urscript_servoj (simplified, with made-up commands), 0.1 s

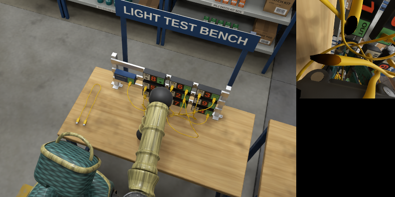R joints 97 6 9 98 25 96 82, 818 -312 912, 86 -51 1, -1 0 100, 12. Torso joints 813. Base. Camera -191 -264 2591, 54 4 -84, 11 -99 3
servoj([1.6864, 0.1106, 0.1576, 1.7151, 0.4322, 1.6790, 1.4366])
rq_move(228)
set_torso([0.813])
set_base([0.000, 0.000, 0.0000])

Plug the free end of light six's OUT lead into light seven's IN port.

servoj([1.6746, 0.1035, 0.1643, 1.6938, 0.4353, 1.6683, 1.4272])
rq_move(255)
set_base([0.000, 0.000, -0.0001])
